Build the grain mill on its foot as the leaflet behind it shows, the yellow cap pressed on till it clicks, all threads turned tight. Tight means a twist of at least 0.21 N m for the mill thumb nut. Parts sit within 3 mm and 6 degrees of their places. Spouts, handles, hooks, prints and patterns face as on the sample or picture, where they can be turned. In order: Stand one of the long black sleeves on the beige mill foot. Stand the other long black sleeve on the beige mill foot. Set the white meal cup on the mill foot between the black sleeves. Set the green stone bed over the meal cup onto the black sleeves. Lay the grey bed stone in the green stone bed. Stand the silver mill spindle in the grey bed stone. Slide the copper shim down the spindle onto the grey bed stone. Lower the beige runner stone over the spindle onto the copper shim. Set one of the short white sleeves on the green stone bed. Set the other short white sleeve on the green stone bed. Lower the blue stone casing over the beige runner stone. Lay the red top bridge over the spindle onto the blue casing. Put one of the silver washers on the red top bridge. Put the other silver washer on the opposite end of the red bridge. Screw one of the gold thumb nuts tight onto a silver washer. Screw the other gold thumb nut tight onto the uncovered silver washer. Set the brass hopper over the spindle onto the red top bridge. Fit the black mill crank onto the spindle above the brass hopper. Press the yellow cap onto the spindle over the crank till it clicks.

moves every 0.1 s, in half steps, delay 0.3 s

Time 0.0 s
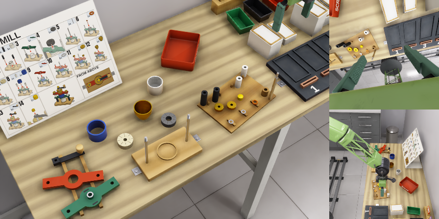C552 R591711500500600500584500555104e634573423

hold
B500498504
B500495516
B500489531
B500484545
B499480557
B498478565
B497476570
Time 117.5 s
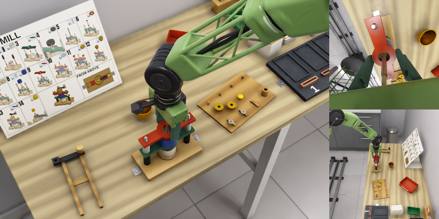C552 R501741422501600500445500584058e578598391

R500500500500500500510
hold
hold
hold
hold
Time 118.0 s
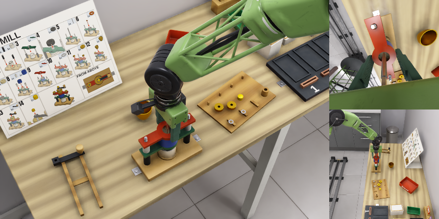C552 R501742422500600500445500584066e578598391

hold
R500484500
R500464500
R502444500
R500432500
R500426500
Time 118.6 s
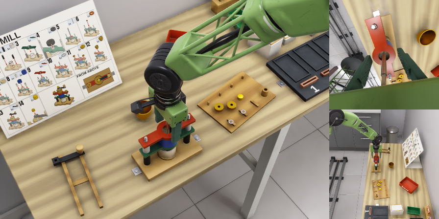C552 R501738422501600500445500584068e580596390

R502426502500504500495
R513436507500520500500
R525452516500536500491
R548492531500546500500
R567534544500550500495
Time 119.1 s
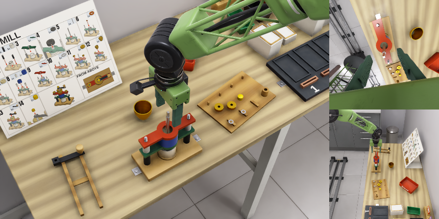C552 R503719423500600500451500587063e589587388

R576554551500550500500
R576556549500548500495
R576556549500548500500
R576558549500548500495
R576556549500548500500
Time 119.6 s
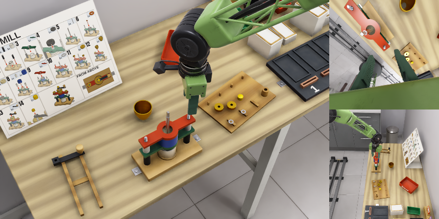C552 R520726434500600500494500600047e595584395

R576556549500546500495
R578556549500546500500
R578556549500548500495
R576556549500548498500
R573558547500546498496
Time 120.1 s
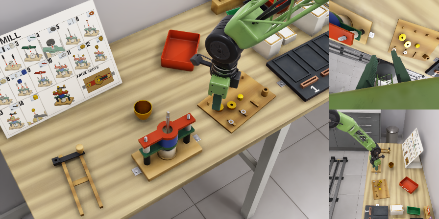C552 R541742447500600500538500592037e600587408

R565562542500540500500
R550564533500534500500
R529558520
R513544507502506500500
R504522500
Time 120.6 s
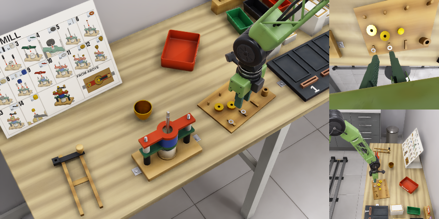C552 R559759458500600499571501570027e602594423

hold
hold
hold
hold
R500500500
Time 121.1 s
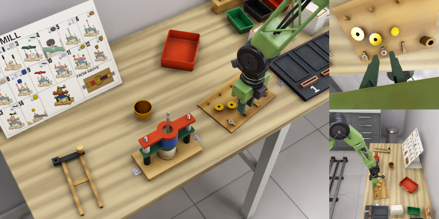C552 R561764459500600500573500568027e600597426

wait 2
R500512500
R500522500
R500528500
R500524500500500500491
R500516500
R500508500
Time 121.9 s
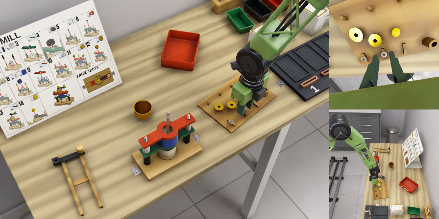C552 R561768459500600500573500568027e598600427

R500502500
hold
R500500500500500500497
hold
R500500500500500500493
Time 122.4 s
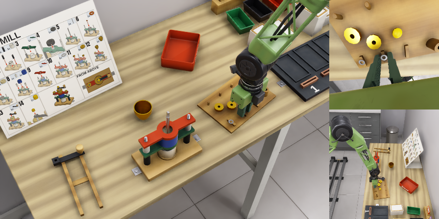C552 R561771459500600500573500568018e597602428

hold
hold
hold
hold
hold
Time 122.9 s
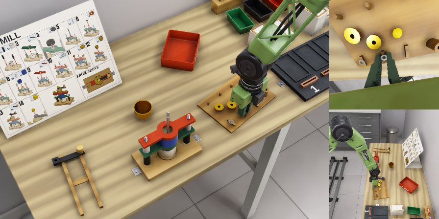C552 R561771459500600500573500568014e597602428

R500484500
R496466498
R483442489500504500500
R469430480500506500500
R450430467500508500500
R433438456500508500500
R422446451500506500500
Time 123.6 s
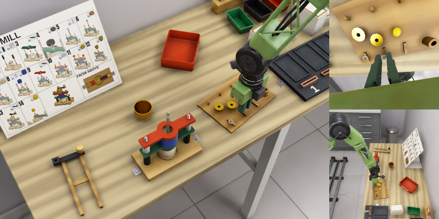C552 R558762458500600500575500567014e600595422

R422444451500506500500
R425444453498508500500
R425444453498508500500
R425444453500506500500
R424450451500506500500
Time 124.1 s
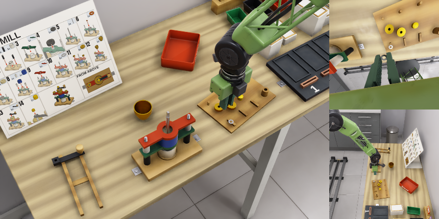C552 R539745446500600501579500561014e597588407

R429466453500508502500
R437486460500508502500
R460512477
R483528491
R498522498
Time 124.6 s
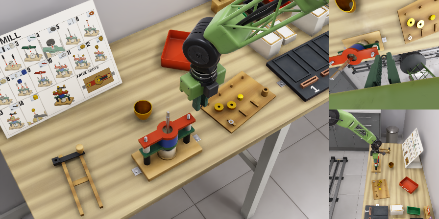C552 R519733433500600500583500556014e592588396

hold
hold
hold
hold
hold
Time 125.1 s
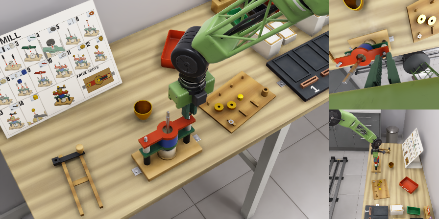C552 R516736431500600500584500555014e589590396

hold
R500508500
R500514500
R500516502
R500514500
R500516500
R500516500
hold
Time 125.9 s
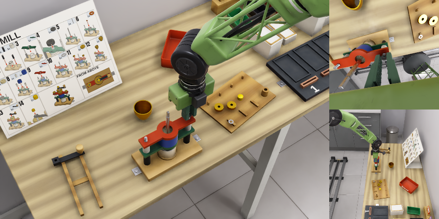C552 R516739431500600500584500555014e587592397

R500502500
hold
hold
R500498500500500500510
R500498500500500500507
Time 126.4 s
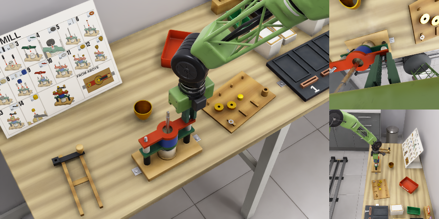C552 R516742431500600500584500555014e586593397

R500498500
hold
hold
hold
hold
hold
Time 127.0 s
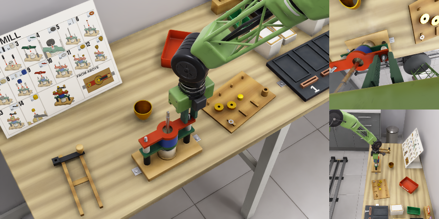C552 R516741431500600500584500555021e587593397

hold
R500484500
R502466502
R519456511500496500500
R540466521500492500503
R560498532500490500500
R575532541500490498504
R579554545500492498500
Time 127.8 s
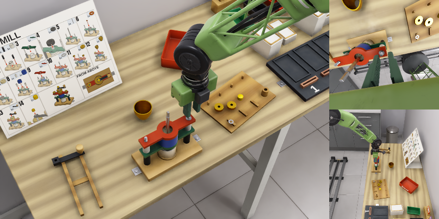C552 R520734434499600500582500557021e592588397

R579556543500492500500
R577558541500492500500
R573564539500492498500
R556572530500492498503
R537576519500492500500
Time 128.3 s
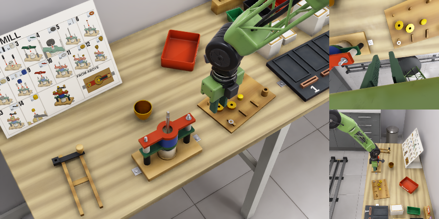C552 R541746445499600500577500564025e597589408

R519566511
R508546503
R502520500
hold
R500500500
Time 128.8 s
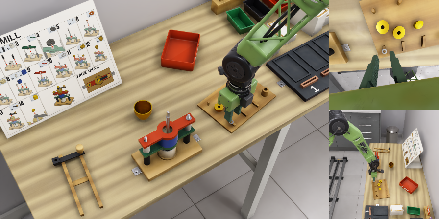C552 R550764449500600500573500568028e594598418

hold
hold
hold
hold
hold
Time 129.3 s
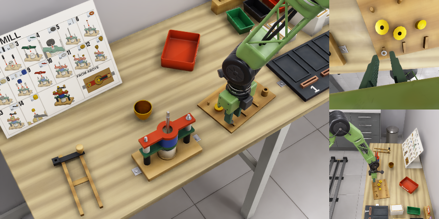C552 R550765449500600500573500568028e593598419

R500510500
R500522500
R500528500
R500524500500500500490
R500514500
R500508500
R500502500
